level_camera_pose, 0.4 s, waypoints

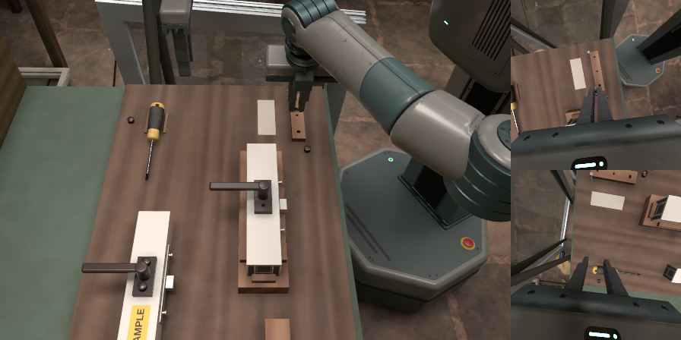R -130 628 736, 0 100 0, 1 0 -100, 36. L 99 659 654, 3 96 26, 100 -2 -3, 7. Base. Camera 790, 2 80 59, 100 -2 0
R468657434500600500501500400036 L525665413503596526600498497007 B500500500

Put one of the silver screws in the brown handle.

L513655384501595468600499500000
